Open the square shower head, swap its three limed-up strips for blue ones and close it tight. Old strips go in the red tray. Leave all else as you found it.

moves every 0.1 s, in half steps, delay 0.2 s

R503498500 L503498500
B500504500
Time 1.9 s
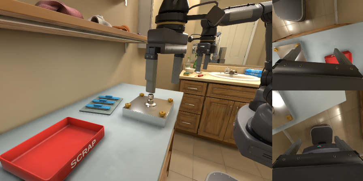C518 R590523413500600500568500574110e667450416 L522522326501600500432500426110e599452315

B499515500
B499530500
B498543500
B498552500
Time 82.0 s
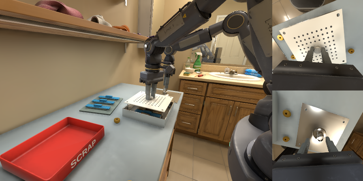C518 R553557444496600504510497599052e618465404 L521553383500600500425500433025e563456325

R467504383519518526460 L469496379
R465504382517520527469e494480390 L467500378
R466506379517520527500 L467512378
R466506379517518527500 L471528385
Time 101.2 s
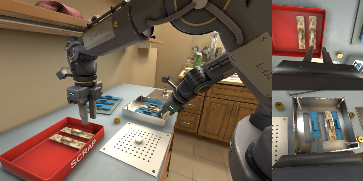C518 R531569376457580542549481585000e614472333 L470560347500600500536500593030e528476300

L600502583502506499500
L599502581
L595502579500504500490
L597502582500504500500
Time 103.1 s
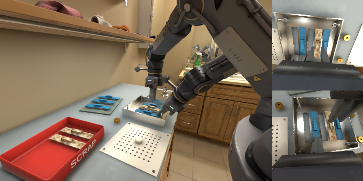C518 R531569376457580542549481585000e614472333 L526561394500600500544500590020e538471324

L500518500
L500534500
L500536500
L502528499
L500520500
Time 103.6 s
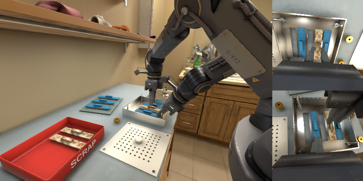C518 R531569376457580542549481585000e614472333 L526567394500600500544500590020e537473326

L500512500
L500506500
hold
hold
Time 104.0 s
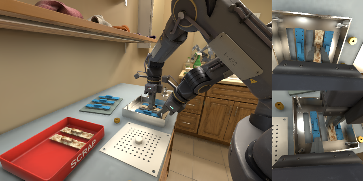C518 R531569376457580542549481585000e614472333 L526570394500600500544500590020e536474327

L503500500500500500480
hold
hold
L500500500
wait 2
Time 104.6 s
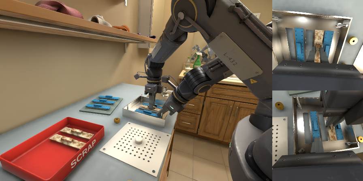C518 R531569376457580542549481585000e614472333 L526570394500600500544500590011e536474327

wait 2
L500494500
L500486500
L500480500
L500478500
L502482499
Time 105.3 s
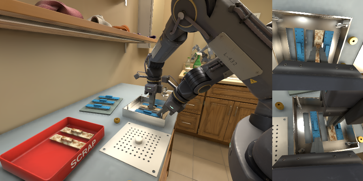C518 R531569376457580542549482585000e614472333 L526569394500600500544500590011e537474326

L502486499
L503490500
hold
hold
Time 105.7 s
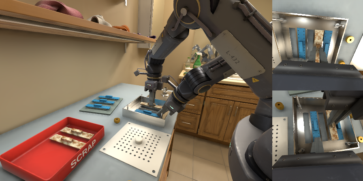C518 R531569376457580542549481585000e614472333 L526565394500600500544500590011e537472325

hold
L490482500
L476462498501500502500
L453446483506500505500
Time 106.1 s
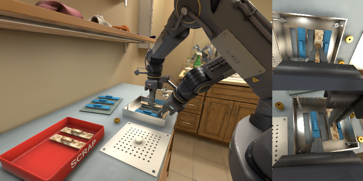C518 R531569376457580542549482585000e614472333 L525564394500600500544500590011e537472325

L433444462511502512500
L419452440515504517500
L412462423517504523500
L413470418518502524500
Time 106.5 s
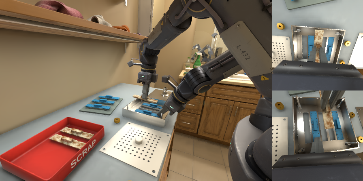C518 R531569376457580542549482585000e614472333 L511553387492599507546497589011e539467313

L413472415518504524500
L412472413517504523500
L410474415515502521500
L410476415514502519500
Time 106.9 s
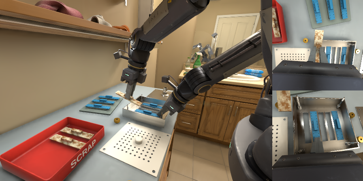C518 R531569376457580542549481585000e614472333 L489546366474594522549493587011e544461295

L413480415512502516500
R503520500 L410486415508500511500
L413498418504498505500e480520465
L421528422494494492500e449544471
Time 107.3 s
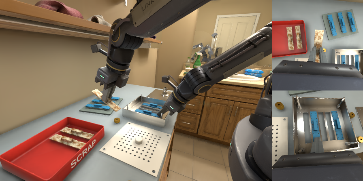C518 R531569376457580542549481585000e614472333 L472543349465589529551491586011e547461284

L429556423485490476500e423568482
L436576430478486467500e410584502
L447582437475484466500e413588519
L458576449475486469500e425586530
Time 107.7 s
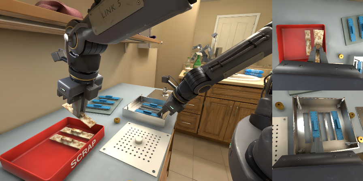C518 R531569376457580542549481585000e614472333 L455556331481597517542493590011e532474280

L469562461478488474500e439582532
L479546471483492480500e454570526
L486532481488494487519e470554517
L493516490
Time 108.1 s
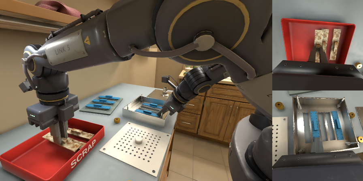C518 R531569376457580542549481585000e614472333 L449568323497600503534498594011e518492286

hold
hold
L501498502500500500500
hold
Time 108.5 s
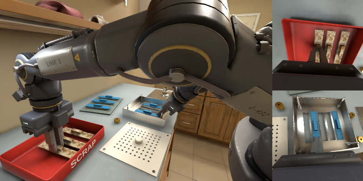C518 R531569376457580542549481585000e614472333 L448570322500600500533500594023e516495287

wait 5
L503498500
hold
hold
hold
R503490500 L501478504
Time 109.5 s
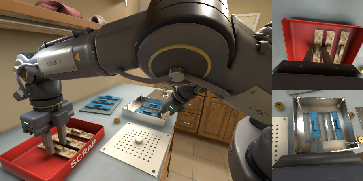C518 R531569376457580542549481585000e614472333 L448570322500600500533500594030e516495287

R504458505 L503462515500500503500
R511432529495496494500 L511460549500498507500
R524434557493492488500 L517472584503494510500
R531462589489490481500 L519482610504492512500
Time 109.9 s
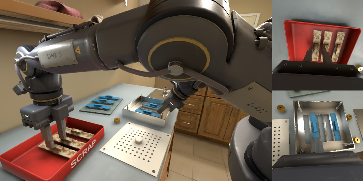C518 R532562378459582541548481586000e617466339 L448564326498600500532500595030e518492289

R535486606487486475540 L519490617503492515500
R538498613487484475540 L520494619505494516500
R538500613485484476540 L520492619505494516495
R540500612485486476540 L519492617503492515500
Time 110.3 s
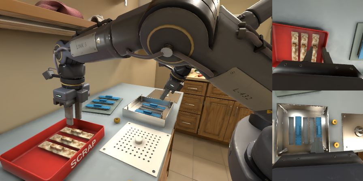C518 R539557400470591529536482592007e619457367 L452562352487599503527501596030e519489300

R539500615485484476530 L520492619505492514500
R539500615482484476500 L521492616506494515500
R540500612482484479500e492528588 L518492606503494515500
R539500610483484480500 L517494587504494512500
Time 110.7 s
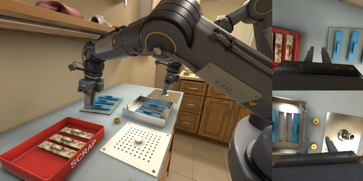C518 R547557424484598515522489597052e620460392 L455560377476597505522501598025e520490315

R537500604484484482500 L512494563504496509500
R531498584487486485500 L506496532
R523498558492490489500 L504498509
R511500529495496494500
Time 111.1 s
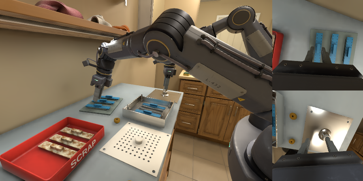C518 R554557446497600502510499600052e618467407 L458559392470595506519500598025e522492326

R504500509
hold
hold
hold
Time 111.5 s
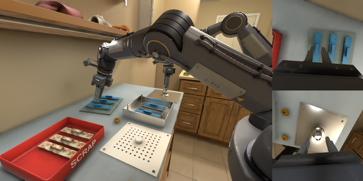C518 R555557450500600500508501600052e617469410 L458559392470595506519500598025e522492326

hold
R500500497 L500500497
hold
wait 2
L506514498
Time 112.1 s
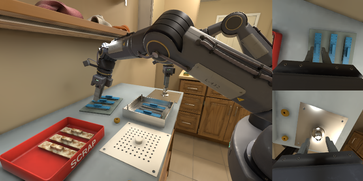C518 R555557450500600500508500600052e617469410 L457559391470595506519500598025e522492326

L508530497
L506532495e490516497
L503524498
L503518500500502500500
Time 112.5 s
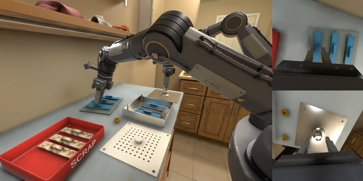C518 R555557450500600500508500600052e617469410 L458564391470595506519500598025e521493325

L503512500
L502506499
hold
hold
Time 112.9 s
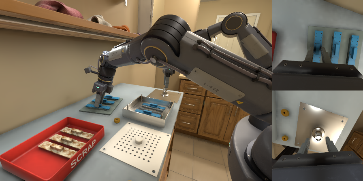C518 R555557450500600500508500600052e617469410 L458568391470595506520500598025e521495325

L504498499500500500475
hold
L502498499
hold
hold
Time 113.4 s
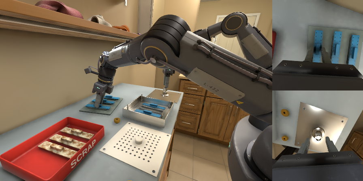C518 R555557450500600500508500600052e617469410 L458568391470595506520500598025e521495325

hold
hold
hold
L503478500
L510456500
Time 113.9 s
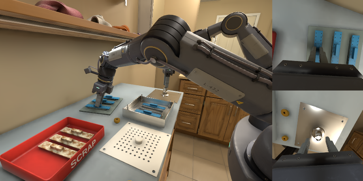C518 R555557450500600500508500600052e617469410 L458568391470595506520500598011e521495325

L541446502500504500500
L578452502500508500500
L604468503500512500500
L621486503500514500500
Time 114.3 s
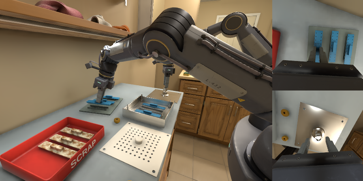C518 R555557450500600500508500600052e617469410 L464559392470595507522500598011e524486321

L628496505499514498500
L625498505499512498500
L628498505499514498500
L627498504500514500500e527470493
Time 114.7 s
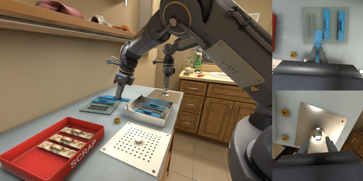C518 R555557450500600500508500600052e616469410 L489556393471595510531500595011e532474316

L620500504500512500500
L614504503500512500500
L590514504499510498500
L558520502500506497500
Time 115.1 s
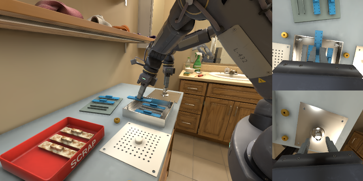C518 R555557450500600500508500600052e616469410 L515557394471595512540500592011e538468315

L527516500502504499500
L509504499500502500500
hold
hold
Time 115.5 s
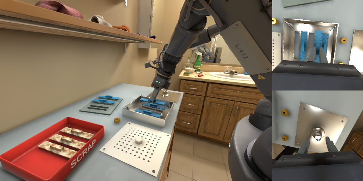C518 R555557450500600500508500600052e616469410 L526560394472595514544500590011e540467317

L500516500
L500532500
L500534500
L500526500
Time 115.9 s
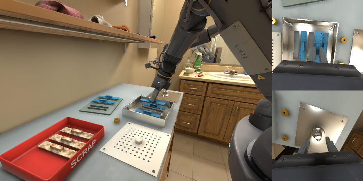C518 R555557450500600500508500600052e616469410 L526563394472595513544500590011e539469318

R502498499 L502516499501500502500
L502512499
L502510499
L502510499
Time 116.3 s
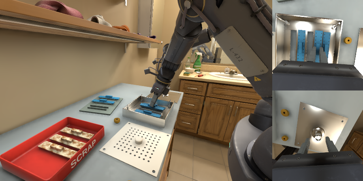C518 R555557450500600500508500600052e616469410 L526568395472595514544500590011e538470320

L502512499
L502514499
L502516499
L502520499
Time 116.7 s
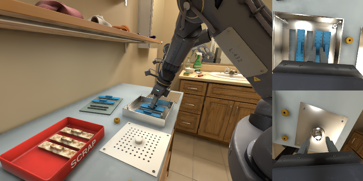C518 R555557450500600500508500600052e616469410 L526569395471595514544500590011e538470321

hold
hold
L502514499
L502508499
L502502499
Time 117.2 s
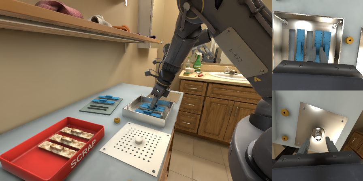C518 R555557450500600500508500600052e616470410 L526570395471595514544500590011e538471321

L502496499
hold
hold
L502496499499500498510
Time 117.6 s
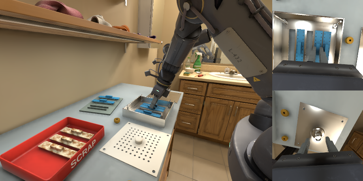C518 R555557450500600500508500600052e616470410 L526570395471595514544500590011e538470321

hold
hold
hold
L500496497
L499482498
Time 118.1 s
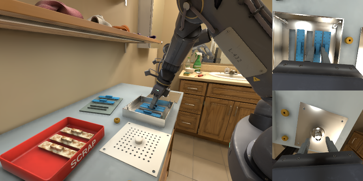C518 R555557450500600500508500600052e616469410 L526569395472595514544500590021e538470321

L491466501500498500500
L460466507501494502500
L425472516501492504500
L398482520502488506500
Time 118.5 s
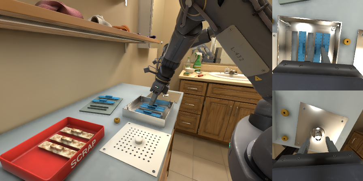C518 R555557450500600500508500600052e616469410 L522564395471595513542500591021e538469319

L389490522502486506500
L385492519502486506500
L388492520502488506504
L387490521503488508500
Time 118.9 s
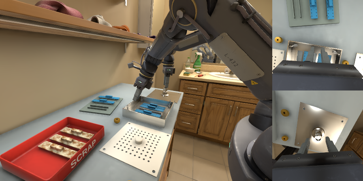C518 R555557450500600500508500600052e616469410 L498561400467594511534501594021e533476322

L388490523503486508500
L391492523503486508500
L401494520503488508500
L422492515502492506500
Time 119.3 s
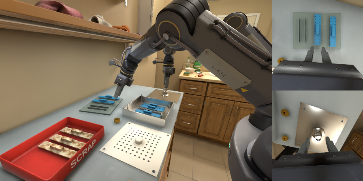C518 R555557450500600500508500600052e617469410 L474560405462592509524500597025e528486330

L444492511502494506500
L472496506
hold
hold
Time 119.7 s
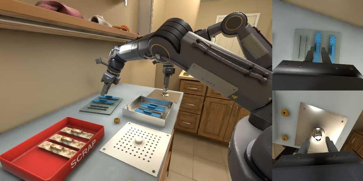C518 R555557450500600500508500600052e617469410 L461559407459591508519500598025e526495336

hold
L503514500
L503530500e490522503
L503534500e490522503
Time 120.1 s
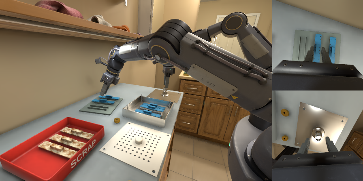C518 R555557450500600500508500600052e617469410 L461560407458590508519500598025e526495336

L502526499
L502516499
L502512499
L502506499
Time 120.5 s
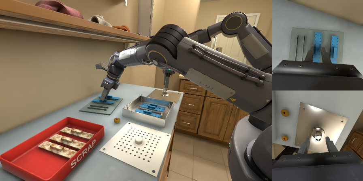C518 R555557450500600500508500600052e617469410 L460567408458590508519500598025e525498336

hold
L503498498500500500475
hold
hold
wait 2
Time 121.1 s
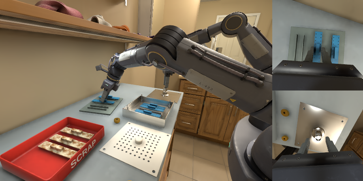C518 R555557450500600500508500600052e617469410 L461567407458591508519500598025e524498336

hold
hold
hold
L502478499
L508458497
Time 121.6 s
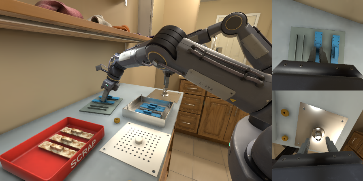C518 R555557450500600500508500600052e617469410 L461567408458591508519500598010e524498336

L536448488500504500500
L569452479500508500500
L596468469500512500500
L609486462500514497500
